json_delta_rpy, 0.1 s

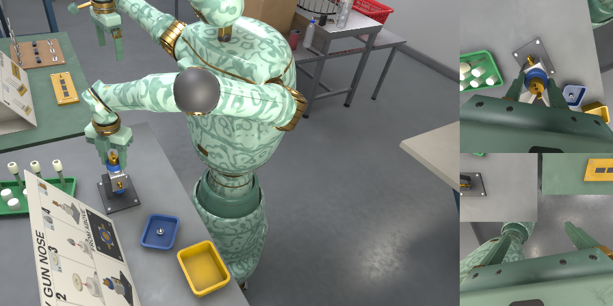R 299 -310 314, 0 1 -100, 0 -100 -1, 110. L 462 -15 137, 0 0 -100, -58 81 0, 45. Base. Camera 719 691 821, -53 -53 -66, -75 65 9

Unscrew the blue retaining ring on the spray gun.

{"left": {"rotation": {"roll": 0.0, "pitch": 0.0, "yaw": 11.1}, "grip": 0.32}}
